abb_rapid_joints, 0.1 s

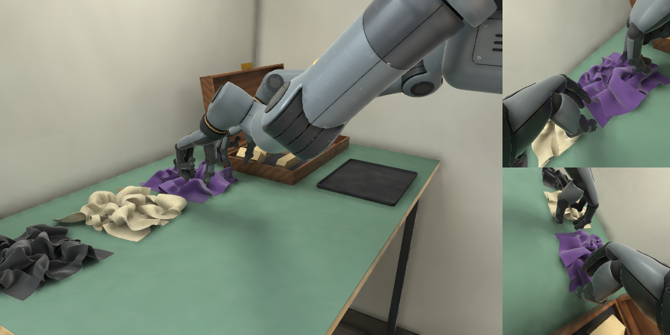R joints 29 32 -33 76 56 -52 -24, 636 -181 843, 0 -1 -100, 70 72 -1, 32, tips 17 23 123, 26 71 124, 6 71 124, -13 40 67. L joints 39 9 -55 63 5 -59 63, 643 -20 845, 0 -1 -100, -100 2 0, 34, tips 17 -22 123, 26 -72 125, 6 -72 124, -13 -40 67. Torso joints 761. Base. Camera 42 745 1224, 48 -81 -34, -85 -52 4
T_ROB_R: MoveAbsJ [28.9,32.2,-33.4,76.2,56.3,-51.8,-23.9], vmax, fine, tool0;
T_ROB_R: g_MoveTo 31.7;
T_ROB_R: Set_thumb [16.9,23.0,123.1];
T_ROB_R: Set_index [25.8,71.4,124.4];
T_ROB_R: Set_middle [5.6,71.0,124.4];
T_ROB_R: Set_ring [-13.1,40.1,67.2];
T_ROB_L: MoveAbsJ [39.3,8.7,-54.9,63.0,5.1,-58.7,62.6], vmax, fine, tool0;
T_ROB_L: g_MoveTo 33.7;
T_ROB_L: Set_thumb [17.1,-21.7,123.2];
T_ROB_L: Set_index [25.8,-71.6,124.6];
T_ROB_L: Set_middle [5.6,-72.1,124.2];
T_ROB_L: Set_ring [-13.1,-40.1,66.5];
Set_torso [760.9];
Set_base [0.0,0.0,0.0];

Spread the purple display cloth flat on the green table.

T_ROB_R: MoveAbsJ [29.4,31.6,-33.8,74.0,59.1,-51.0,-28.5], vmax, fine, tool0;
T_ROB_R: g_MoveTo 31.8;
T_ROB_R: Set_thumb [17.0,22.9,122.9];
T_ROB_R: Set_index [25.7,71.6,124.4];
T_ROB_R: Set_middle [5.6,71.8,124.2];
T_ROB_R: Set_ring [-13.1,40.1,67.3];
T_ROB_L: MoveAbsJ [39.1,8.0,-55.6,60.4,3.7,-56.5,63.8], vmax, fine, tool0;
T_ROB_L: g_MoveTo 33.9;
T_ROB_L: Set_thumb [17.2,-21.4,123.3];
T_ROB_L: Set_index [25.9,-71.7,124.6];
T_ROB_L: Set_middle [5.6,-72.1,124.1];
T_ROB_L: Set_ring [-13.1,-40.1,66.6];
